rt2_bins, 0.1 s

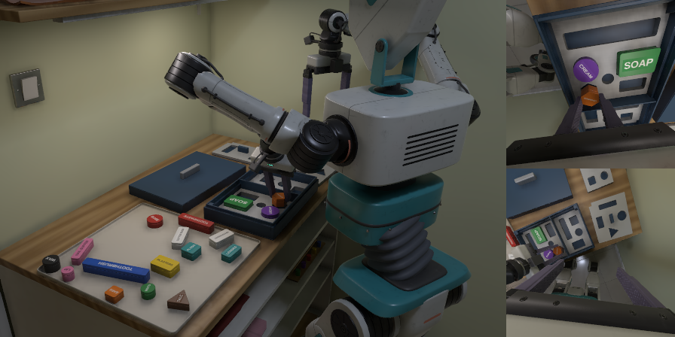R 368 -61 1094, 0 0 -100, 0 -100 0, 128. L 344 106 855, 19 -32 -93, 86 51 0, 40. Base. Camera -663 836 1523, 77 -48 -42, -52 -85 2

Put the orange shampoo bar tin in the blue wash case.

0 128 128 128 128 128 128 0 128 128 124 128 128 128 187 128 128 128
